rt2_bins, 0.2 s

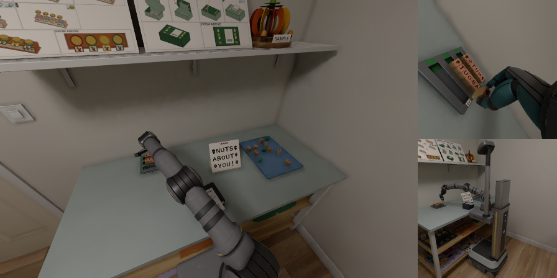R 681 179 98, 0 -17 -98, 100 0 0, 10, tips 13 24 104, 13 56 105, 5 38 53. Base. Camera 21 129 676, 74 -28 -61, -36 -93 0

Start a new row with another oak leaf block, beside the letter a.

0 128 127 118 128 128 126 255 128 128 128 128 128 128 128 128 128 128 128 128
